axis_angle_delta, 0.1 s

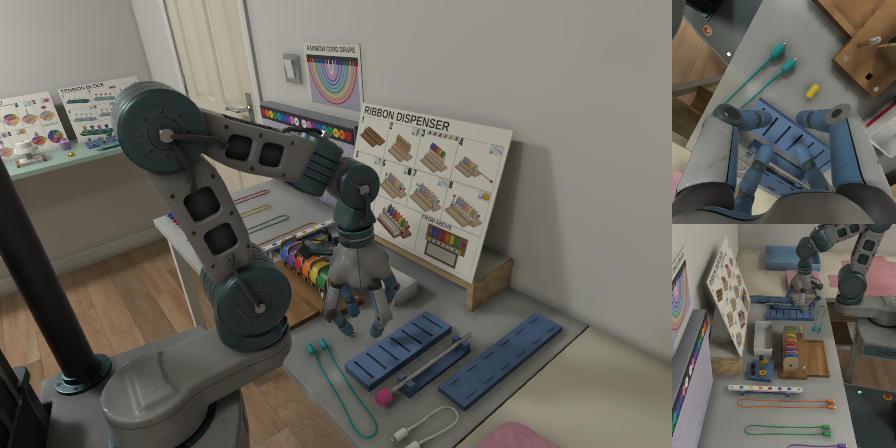R 416 19 85, -1 -5 -100, 100 9 -2, 49, tips 0 -35 157, 35 0 157, 0 33 157, -34 0 157. Base. Camera 157 -544 605, 33 82 -46, 91 -41 -9

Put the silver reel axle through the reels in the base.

position: -0.5 -2.7 -0.3; rotation: 0.05 -0.06 -1.00 9.0; gripper: 4.6; thumb: 0.0 0.2 -0.1; index: -0.3 0.0 -0.1; middle: 0.0 -0.4 -0.1; ring: 0.3 0.0 -0.1
base: 0.0 0.0 0.0
